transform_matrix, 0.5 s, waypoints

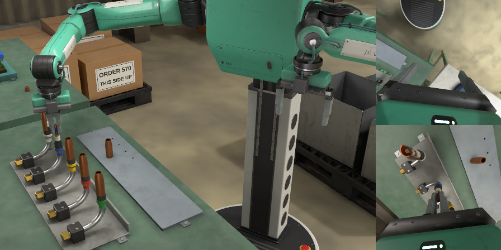R 592 -449 165, 0 0 -100, -73 68 0, 9. L 426 281 331, 0 0 -100, 0 100 0, 110. Base. Camera 1501 606 884, -75 -47 -47, -52 85 -1
right matrix: -0.681 -0.732 0.000 0.592 -0.732 0.681 -0.001 -0.449 0.001 0.000 -1.000 0.165; gripper: 0.009
left matrix: -1.000 -0.001 -0.002 0.426 -0.001 1.000 0.001 0.281 0.002 0.001 -1.000 0.331; gripper: 0.110
base: 0.000 0.000 0.000

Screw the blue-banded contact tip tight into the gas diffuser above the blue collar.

right matrix: 0.180 -0.984 0.004 0.592 -0.984 -0.180 0.000 -0.449 0.001 -0.004 -1.000 0.165; gripper: 0.024
